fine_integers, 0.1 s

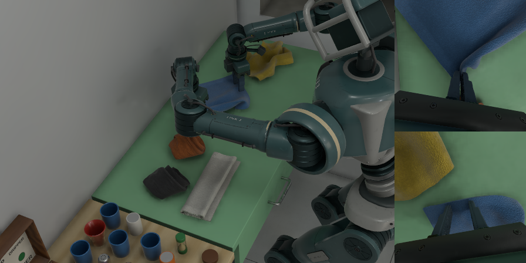R 559 -138 796, 0 -1 -100, -88 48 0, 35. L 563 98 821, 1 -6 -100, -98 -20 0, 4. Base. Camera -533 1157 2174, 52 -51 -68, -75 -66 -8
55915,-13763,79582,16045,-26971,67,3493,56251,9756,82083,24010,-19560,737,446,0,0,0

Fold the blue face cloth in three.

55905,-13821,79385,16042,-26969,68,3244,56284,9751,82068,24028,-19533,728,0,-14,19,2
